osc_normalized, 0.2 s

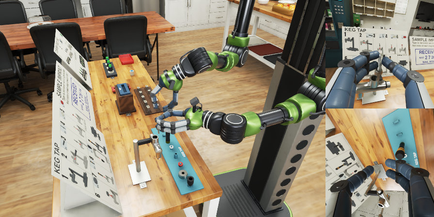R 536 -12 193, 37 2 -93, -90 27 -35, 21, tips 0 -20 146, 12 19 146, -12 19 147. L 579 138 241, 98 -18 -3, -18 -98 0, 3, tips 0 12 145, 12 -9 147, -12 -9 147. Base. Camera 738 747 735, -22 -79 -57, -96 28 -1

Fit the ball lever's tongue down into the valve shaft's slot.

[0.000, 0.000, 0.000, 0.000, 0.000, 0.000, 0.66, 0.000, 0.000, 0.000, 0.000, 0.000, 0.000, 0.000, 0.000, 0.000, 0.037, 0.016, -0.005, 0.000, 0.000, 0.000, 1.00, 0.000, 0.000, 0.000, 0.000, 0.000, 0.000, 0.000, 0.000, 0.000, 0.000, 0.000, 0.000]
